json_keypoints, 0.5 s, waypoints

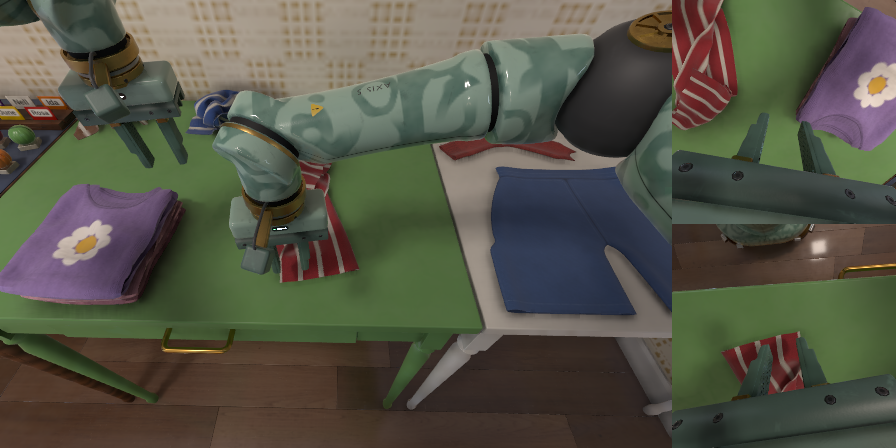R 447 67 863, 0 -1 -100, -14 99 -1, 30. L 557 246 969, 7 -1 -100, -17 99 -2, 36. Base. Head 0 50. Camera 197 0 1247, 64 0 -77, 0 -100 0
{"right": {"points": [447.0, 68.0, 982.7, 450.3, 42.4, 862.9, 443.4, 92.0, 862.6]}, "left": {"points": [548.0, 246.7, 1088.9, 552.3, 273.9, 968.8, 561.6, 218.4, 969.7]}, "base": [0.0, 0.0, 0.000], "head": [0.001, 0.873]}

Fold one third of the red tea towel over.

{"right": {"points": [461.4, 65.4, 937.9, 463.7, 38.2, 818.1, 458.0, 90.9, 817.7]}, "left": {"points": [548.1, 246.9, 1088.8, 552.4, 274.0, 968.7, 561.7, 218.5, 969.7]}}
